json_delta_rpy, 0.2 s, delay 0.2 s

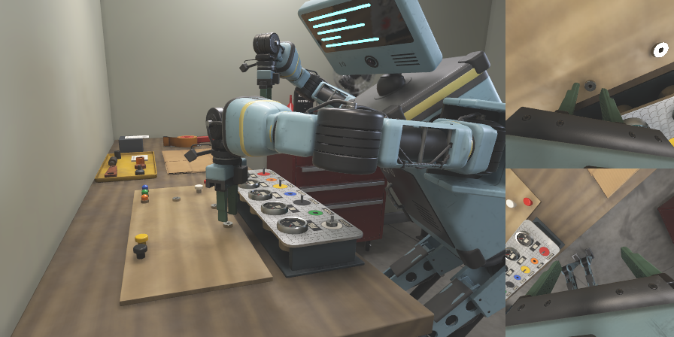R 448 -324 1077, 0 0 -100, -22 -98 0, 110. L 572 153 863, 0 0 -100, -44 -90 0, 38. Base. Camera 544 911 1152, -4 -97 -24, -100 4 0

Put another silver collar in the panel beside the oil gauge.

{"left": {"position": {"x": 0.0, "y": -0.1, "z": -3.6}}}
